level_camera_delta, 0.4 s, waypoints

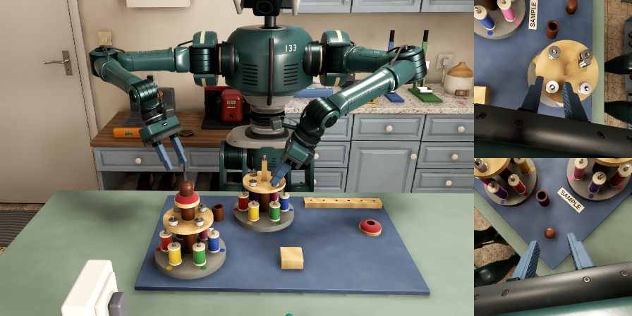R -174 487 1033, 39 88 -28, -58 0 -81, 46. L 98 496 957, -49 87 10, 19 0 98, 31. Base. Camera 643, 0 42 91, 100 1 0

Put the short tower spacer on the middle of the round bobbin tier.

R570550460501502500500 L550470510500482499500 B500500500
